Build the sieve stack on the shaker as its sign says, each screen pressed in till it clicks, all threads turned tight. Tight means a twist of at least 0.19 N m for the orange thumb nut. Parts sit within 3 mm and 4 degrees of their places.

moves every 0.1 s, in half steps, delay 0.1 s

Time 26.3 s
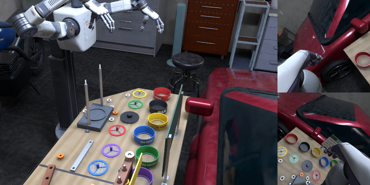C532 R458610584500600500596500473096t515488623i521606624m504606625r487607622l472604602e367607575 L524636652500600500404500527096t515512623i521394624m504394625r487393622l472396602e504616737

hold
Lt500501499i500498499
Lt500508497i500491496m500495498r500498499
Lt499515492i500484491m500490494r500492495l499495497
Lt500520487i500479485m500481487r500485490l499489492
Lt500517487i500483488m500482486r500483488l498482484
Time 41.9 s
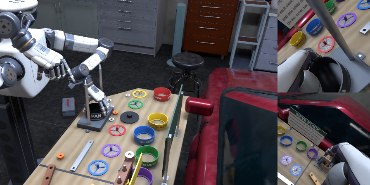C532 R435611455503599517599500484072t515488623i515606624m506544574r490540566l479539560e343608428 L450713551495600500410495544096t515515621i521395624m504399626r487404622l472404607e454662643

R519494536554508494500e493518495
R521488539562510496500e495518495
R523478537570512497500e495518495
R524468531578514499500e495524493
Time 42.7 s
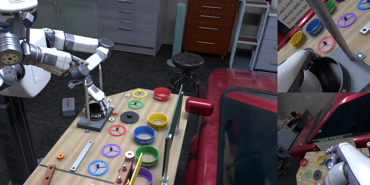C532 R445599471517539591595519474072t515488623i515606624m506544574r490540566l479539560e341617425 L450713551495600500410495544096t515515622i521395624m504399626r487405622l472404607e454662643

R529432500606512513500e504534491
R527432499609508515500e508532491
R523440498606504519500e512532492
R523454498605500525500e512530492
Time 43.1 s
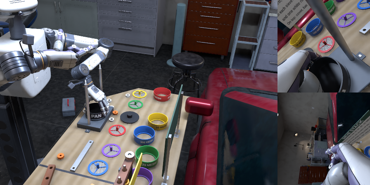C532 R452581471526466590590543491072t515488623i515606624m506544574r490540566l479539560e342623423 L450713551495600500410495544096t515514622i521395624m504399626r487405622l472404607e454662643

R525472495608498531500
R533496488606496539500
R538522485607494548500
R544546484611492557500
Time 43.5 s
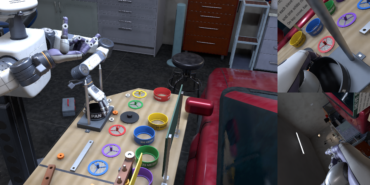C532 R458573468540418541578554532072t515488623i515606624m506544574r490540566l479539560e346630422 L450713551495600500410495544096t515514622i521395624m504399626r487405622l472404607e454662643

R548564485616490564500
R547572487614488561500
R542568492605488555500
R536562501600488550500
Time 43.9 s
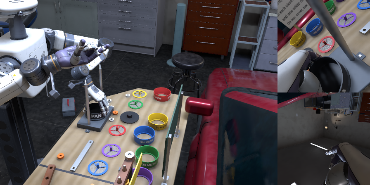C532 R469586463573435479552535578072t515488623i515606624m506544574r490540566l479539560e353636420 L450713551495600500410495544096t515514622i521395624m504399626r487405622l472404607e454662643

R530558512597490548500e545516499 Le501502496
R524556521591492544500e543508500
R518554532587494544500e545502499
R517556540585496545500e549502501
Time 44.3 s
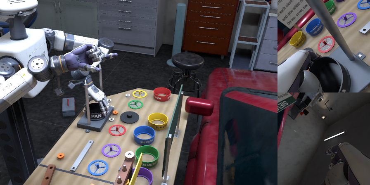C532 R477600464590489458541489590072t515488623i515606624m506544574r490540566l479539560e362640420 L450713551495600500410495544096t515514622i521395624m504399626r487405622l472404607e454662643

R509552547581498544500e548498503
R503548549573502543500e546496505
R498544553569504544500e546492505
R494540552563506543500e541486508 Le500500498
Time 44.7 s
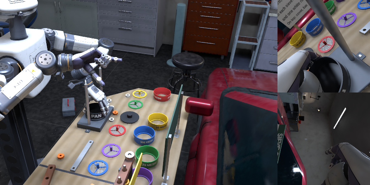C532 R479614475585542468550453573072t515488623i515606624m506544574r490540566l479539560e372640421 L450713551495600500410495544096t515514622i521395624m504399626r487405622l472404607e454662643

R490536549557510542500e539484510
R488534542551514543500e537482509 Lt498490502
R485536534548520546500e533476509
R483534515537524548500e527474507
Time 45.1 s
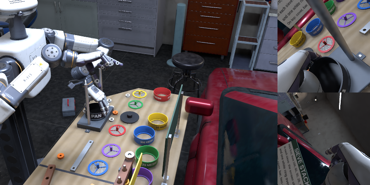C532 R476624486564576489571446545072t515488623i515606624m506544574r490540566l479539560e381637422 L450713551495600500410495544096t515514622i521395624m504399626r487405622l472404607e454662643

R483530491525526548500e517470505
R483526470516524544500e507470505
R482520458509520538500e496476501
R481516453503516535500e492476500
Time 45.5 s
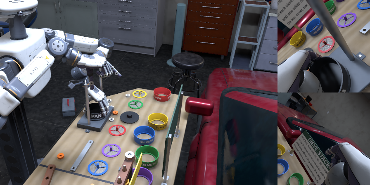C532 R471631486534594498592467520072t515488623i515606624m506544574r490540566l479539560e385631424 L450713551495600500410495544096t515515622i521395624m504399626r487405622l472404607e454661642

R480510457502512531500e494480501
R481506464501508527500e494482501
R482506468502506523500e494486501
R485502475501506516500e492492498
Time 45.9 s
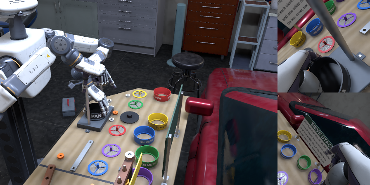C532 R466634477511599499599489511072t515488623i515606624m506544574r490540566l479539560e383626424 L450713551495600500410495544096t515515622i521395624m504399626r487405622l472404607e454661643

R487502481502504513500e492494498
R490502488502502509500
R494500491501502506500
hold
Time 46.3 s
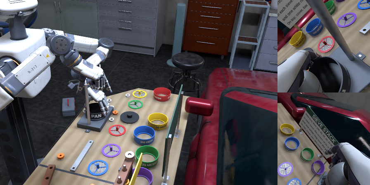C532 R463634473501600500600499508072t515488623i515606624m506544574r490540566l479539560e381625424 L450713551495600500410495544096t515515622i521395624m504399625r487405622l472404607e454662642

hold
hold
R500510498t500511501i500489501 L498498498t499494501i500509502m500504500r500502500
R500520498 L498494498t499500500i500501500m500501500r500501500
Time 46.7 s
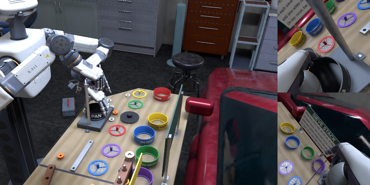C532 R462634472500600500600500507072t515488623i515606624m506544574r490540566l479539560e382625424 L450713551495600500410495544096t515515622i521395624m504399625r487405622l472404607e454662642

R501532496t500514501i500487501 L498494498t500503499i500498499m500498500r500498500l500498499
R499540494t500512500i500487500 Lt500504497i500496497m500496500r500495500l500496498
R499548494t500513500i500487500 L500498500t500506496i500489494m500487495r500484498l500489494
R501552494t500512500i500488500 L500498500t497507495m500485493r500483495l500483489
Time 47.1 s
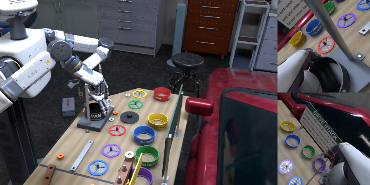C532 R462641471500600500600500507048t515503625i515589625m506544574r490540566l479539560e379627423 L449712551495600500410495544096t515518620i521393623m504396625r487402622l473403606e454661642

R501556494t500512500i500488500 Lt500504498i500494497m500490494r500486494
R502558492t500510500i500495500 L500496500r500492495
R502558492t500507500i500495500 L500480500t502499501l499496497
R502556492t500502500 L500462500
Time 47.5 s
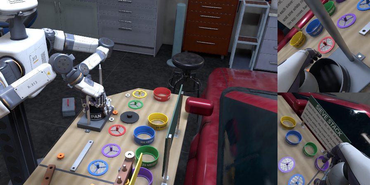C532 R463652470500600500600500507026t515518625i515575625m506544574r490540566l479539560e375632422 L449712551495600500410495544096t514524616i521384618m504383619r487384616l473388597e455661642

R500554492t500499500i500499500 L502442500502498500500
R499556494t501508498i501491498m500500499r500500498l500500499 L506424499500494500500i500499500
R502556492t500501500i500499500m499500500r500500499 L521410496500492500500e514444493
R502558492t500509499i500492499m500500499r500500499l500500499 L542404496500490498500
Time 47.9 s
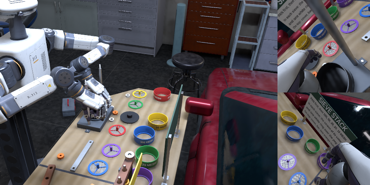C532 R463664468500600500600500507021t515522624i516571625m506544574r490540566l479539560e372635421 L450700551495600500409495542096t515523617i521383618m504383618r487382615l472386595e456655641

R502558492t499498501i499503501m500500501r500500501l500500501 L565414499500492498500
R499556494l500500501 L580434508500494498500
R501556494m500500501 L591458526500494498500
R501556494t500498500 L593478547
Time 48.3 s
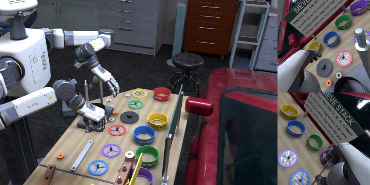C532 R463677467500600500600500507018t515524624i515570625m506544574r490540566l479539560e369638420 L462682551496600500407496537096t515523617i521383618m504383618r487382615l472386595e457644642

R500556492 L582496569500498498500e471496574
R499554494e492502498 L562508588e461502584
R499554494 L546514599498500498500e450508590
R499554494e498504498 L533520602e439510594
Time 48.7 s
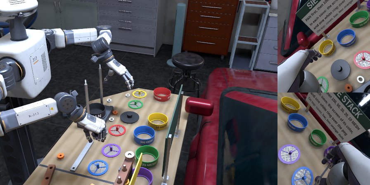C532 R463689465499600500600501507020t515522624i515571625m506544575r490540566l479539560e368640420 L480680565497600501406497535096t515523617i521383618m504383618r487382615l472386595e452643656

R499560494e500504500 L524524607500502498500e434510589
R501554494 L520522606501504496500e426502585
R499556494 L520528606500506498500
R499556494 L522526604500508498500
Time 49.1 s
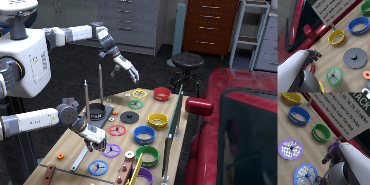C532 R463701464500600500600500507020t515522624i515571625m506544575r490540566l479539560e368641420 L486685587498600500407498537096t515523617i521383618m504383618r487382615l472386595e438645675

R501550496498500498500 L525522591500508498500
R500542498 L526516572500506498500
R500532498 L528510554500506500500
R500522498 L522504535500504500500
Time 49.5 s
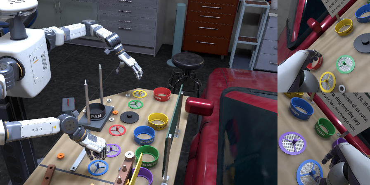C532 R463712463500600499600500507020t515522624i515571625m506544575r490540566l479539560e369643420 L491689607500600500409500542096t515523617i521383618m504383618r487382615l472386595e424645687

L513500519
R500502500
hold
hold
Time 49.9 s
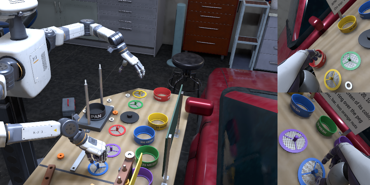C532 R463715463501600499600499507020t515522624i515571625m506544575r490540566l479539560e369644420 L494690612500600500410500543096t515523617i521383618m504383618r487382615l472386595e422645688

R500522500t500506500i500495500
R500542502502500500500
R498542502i500495500
R498528500t500504500i500495500
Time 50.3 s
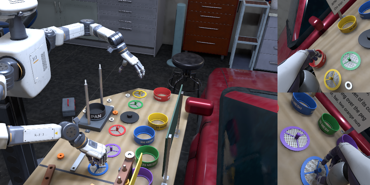C532 R463720463500600500600500507013t515527624i515567626m506544574r490540566l479539560e371645421 L494690612500600500410500543096t515523617i521383618m504383618r487382615l472386595e422645688

R498514500t500504500i500495500
Rt500504500i500495500
Rt500504500i500494500
Rt500504500i501494500
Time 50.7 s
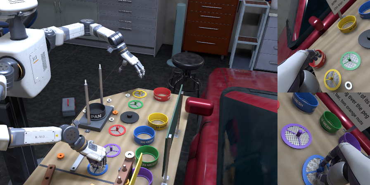C532 R463722463501600500600499507006t515532624i515562626m506544574r490540566l479539560e371646421 L494690612500600500410500543096t515523617i521383618m504383618r487382615l472386595e422645688

Rt500499500i501493500
Rt500499500i501493500
Ri501492499
R502500500t501507499i501494498m500500499l500500499
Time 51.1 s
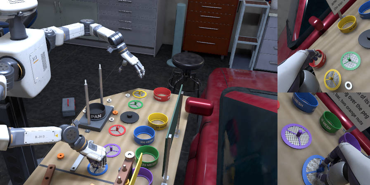C532 R463722463501600500600499507004t515531625i516556627m506544574r490540566l479539560e371646421 L494690612500600500410500543096t515523617i521383618m504383618r487382615l472386595e422645688

R502486500t501512497i501491496m500500497r500500498l500500498
R507472504t501513497r500500497l501500497
R525466519t500507498i501494498m500500497r500500497
R546470536m500500497r500500497l501500498
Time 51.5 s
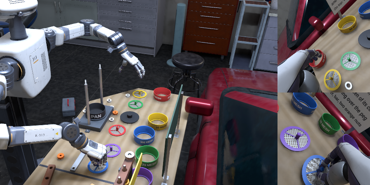C532 R464719464500600500600500507001t515534625i516555626m506544572r490540564l479539558e371645421 L494690611500600500410500543096t515523617i521383618m504383618r487382615l472386595e422645688

R564472549m500500497r500500497l500500498
R570472559m500500497l500500498
R573470565e588498528
R568474566r500501499l500501499e589492534
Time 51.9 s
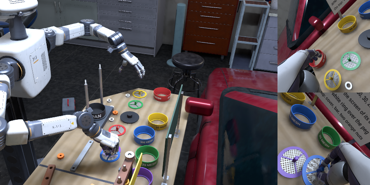C532 R478713475500600500600500507001t515534624i516555626m506544568r490540561l479540555e385646424 L494690611500600500410500543096t515523617i521383618m504383618r487382615l472386595e422645688

R566478568e586496539
R566482570
R565486572
R567490574
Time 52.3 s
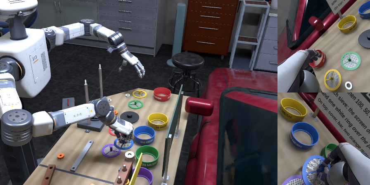C532 R492708490500600500600500507001t515534624i516555626m506544568r490541560l478540554e404646432 L494690612500600500410500543096t515523617i521383618m504383618r487382615l472386595e422645688

R565494572
R565498572
R559502563
R551504551t501507498i501492497m500500499r500501499l500500499e550498555
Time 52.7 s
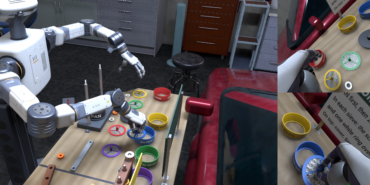C532 R506707505500600500600500507001t515534624i516555626m506544568r490541560l478540554e420647445 L494690612500600500410500543096t515523617i521383618m504383618r487382615l472386595e422645688

R540506536t501506499i501493498e535498541
R528504524
R514504513i501494498 L500500500
R506502503
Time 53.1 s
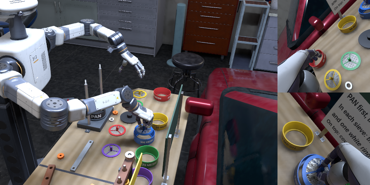C532 R514708512500600500600500507001t515533625i516555626m506544567r490542559l478540553e428648454 L494690612500600500410500543096t515523617i521383618m504383618r487382615l472386595e422645688

hold
hold
R503512496502500502500
R505526495505500505500
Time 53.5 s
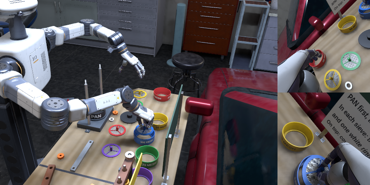C532 R514709513500600500600500507001t515534625i516555626m506544567r490542559l478540553e429648455 L494690612500600500410500543096t515523617i521383618m504383618r487382615l472386595e422645688

R503538496
R502546498
R500544500
R500538500
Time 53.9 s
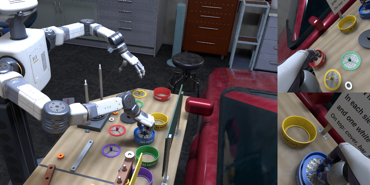C532 R515717512498600503600502507001t515534625i516555626m506544567r490542559l478540553e429652456 L494690612500600500410500543096t515523617i521383618m504383618r487382615l472386595e422645688

R500528500
R500522500
R500518500
R498524500t501509497i501494498
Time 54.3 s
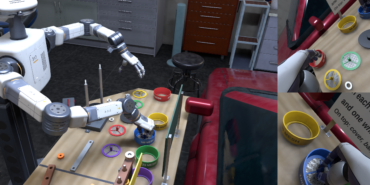C532 R515721512499600503600501507001t515533625i516555626m506544567r490542559l478540553e429655457 L494690612500600500410500543096t515523617i521383618m504383618r487382615l472386595e422645688

R498530500t501510497i501493498m500500499r500500499
R498534500t502511497i502492497m500501498r499501498l500501499
R498534500t502512496i502490496l500501498
Rt502514496i502489496m500501498r500501498
